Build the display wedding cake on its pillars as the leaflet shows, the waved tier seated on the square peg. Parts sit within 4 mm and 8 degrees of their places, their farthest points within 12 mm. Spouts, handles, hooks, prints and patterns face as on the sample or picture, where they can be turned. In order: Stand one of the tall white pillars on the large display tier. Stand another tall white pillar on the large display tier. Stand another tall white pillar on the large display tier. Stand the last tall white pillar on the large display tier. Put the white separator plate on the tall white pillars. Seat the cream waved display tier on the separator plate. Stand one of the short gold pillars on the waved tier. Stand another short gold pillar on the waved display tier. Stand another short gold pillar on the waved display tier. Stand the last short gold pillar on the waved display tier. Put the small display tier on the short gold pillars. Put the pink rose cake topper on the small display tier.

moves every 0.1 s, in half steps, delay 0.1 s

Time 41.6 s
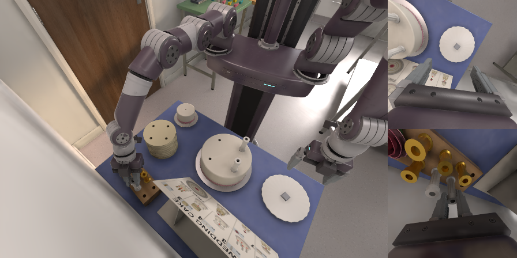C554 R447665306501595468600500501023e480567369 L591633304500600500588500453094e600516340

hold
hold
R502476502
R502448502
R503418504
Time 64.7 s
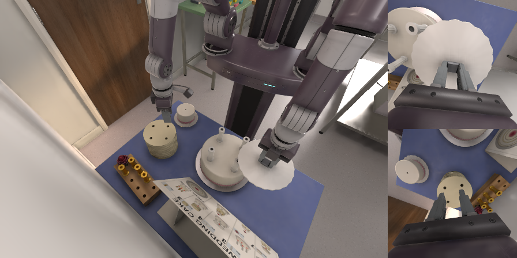C554 R477636363501600500501500400034e496516389 L563638319500600499581500441027e583520344

L457486558502476502500
L473492538500484502500
L488496519
hold
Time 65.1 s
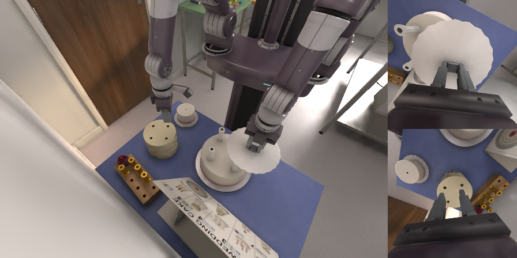C554 R477636363501600500501500400034e496516389 L555636329500600499589500454027e578517353

L500498502502500500500
hold
hold
L484498509
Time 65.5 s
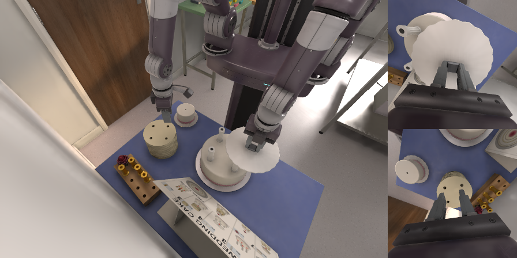C554 R477636363501600500501500400034e496516389 L555636330500600500589500454027e578517353

L465500519
L447502529
L437502533
L445502530
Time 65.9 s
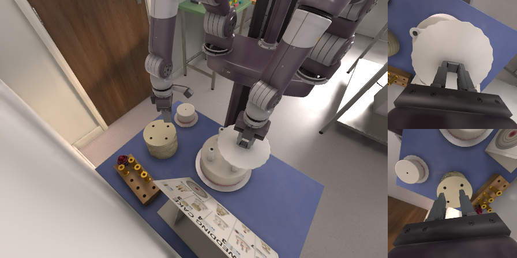C554 R477636363500600500501500400034e496516389 L546636334501600500589499454027e573518355

L460504523
L477506515
L486508509
L493512506
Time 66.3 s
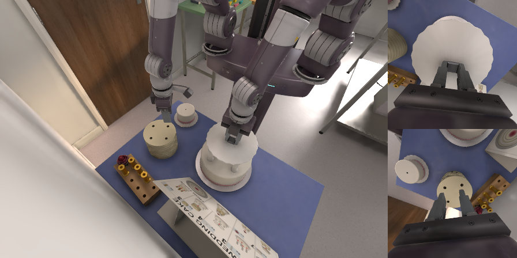C554 R477636363501600500501500400034e496516389 L538638338500600500589500454027e568520358

L496516503
L500516502
L502516502
L502516502
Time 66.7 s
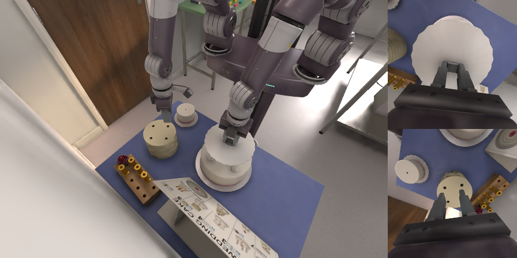C554 R477636363501600500501500400034e496516389 L537641339500600500589500454027e565523357

L502514502
L502508500
L502502500500500502500
hold
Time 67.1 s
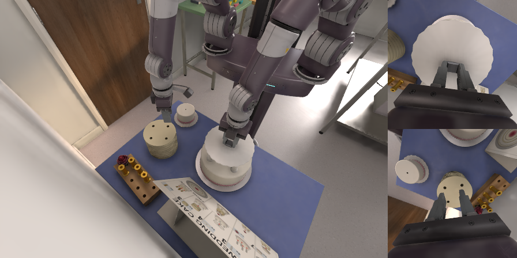C554 R477636363501600500501500400034e496516389 L537644339501600500589499454027e564525356

hold
R498500500500492500500
R494502501500482500503
R492504502500474500500 L500502502
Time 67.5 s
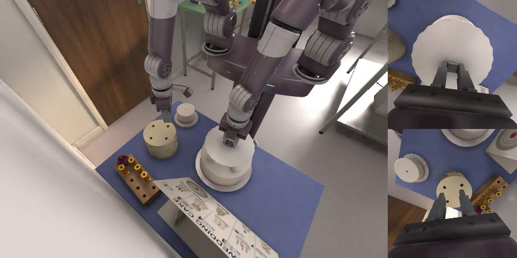C554 R477636363501600500505500400034e495516389 L537644339500600500589500455027e564525356

R490506502500468502500
R488506502500464502500
R486506503500464500500
R486508503500462500500
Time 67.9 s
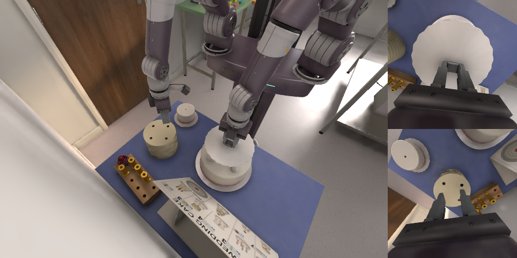C554 R474638363500600500530500405037e493518388 L537644339500600500589500454027e564525356

R486508503500462500503
R486508501500462500500
R486506501500464502500
R488506502500464502500
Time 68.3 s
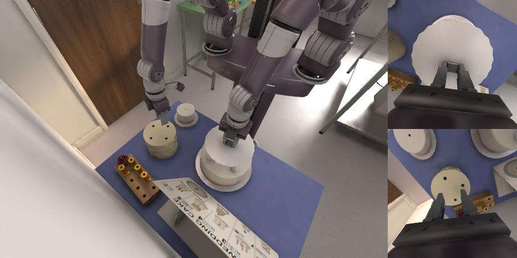C554 R471640364501600501556500417040e491520388 L537644339500600500589500454027e564525356

R488506502498462500500
R486508501498462500500
R486508501500464502504 L500502500500500500510
R486506503500464502500 L500502500500500500508
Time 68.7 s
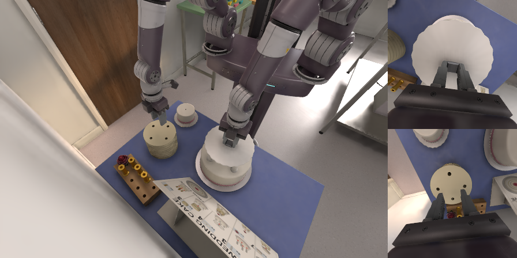C554 R468642364501600500575499434040e488522388 L537644339500600500589500454027e564525356

R486506503500462500500 L502496500
R486506503500462500500 L502478502498500502500
R488508502500462502500 L499460504498502502503
R488508502500464502500 L484454511500514500500
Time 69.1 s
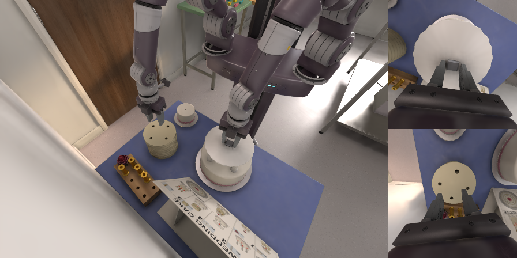C554 R464644364501600500592500461044e486524388 L537641339500600500589500454035e565523357

R488506502500464500504 L467458517500526500503
R486506503500462500500 L455476519500532500500
R486508501500462502500 L451498522500534500503
R486508501500462502500 L451508522500536500500
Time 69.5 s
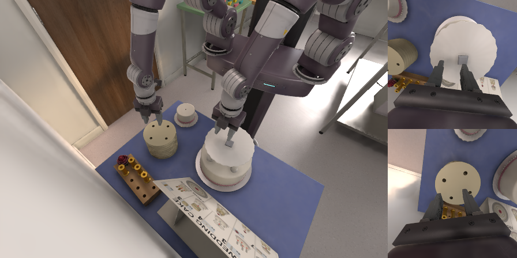C554 R461646365500600500599500489048e483526387 L529635342500600499578500438044e565520361

R486506503500464500503 L453512522500536500503
R488506502500464500500 L453512522500534500500
R488506502500462502500 L451512522500534502503
R488508502500462502500 L451514522500536502500
